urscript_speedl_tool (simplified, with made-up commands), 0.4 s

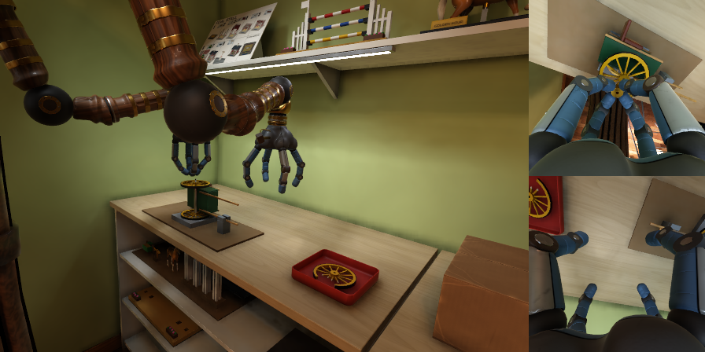R 39 190 885, -1 100 1, -30 -1 95, 131, tips 0 -75 179, 76 1 179, 0 76 179, -75 0 179. L -262 197 1036, -1 100 0, 90 1 44, 16, tips 0 19 178, 18 1 177, 0 -17 176, -18 1 177. Base. Camera 1185, 1 19 98, 100 -5 0

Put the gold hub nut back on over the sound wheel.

right: speedl(in_tool([-0.013, -0.012, -0.002, 0.00, 0.00, 0.00]), a=5)
right: rq_move(82)
right: set_thumb([0.000, 0.000, 0.000])
right: set_index([0.000, 0.000, 0.000])
right: set_middle([0.000, 0.000, 0.000])
right: set_ring([0.000, 0.000, 0.000])
left: speedl(in_tool([-0.015, 0.034, 0.027, 0.00, 0.00, 0.00]), a=5)
left: rq_move(253)
left: set_thumb([0.000, 0.000, 0.000])
left: set_index([0.000, 0.000, 0.000])
left: set_middle([0.001, 0.000, 0.004])
left: set_ring([0.000, 0.000, 0.000])
set_base([0.000, 0.000, 0.000])
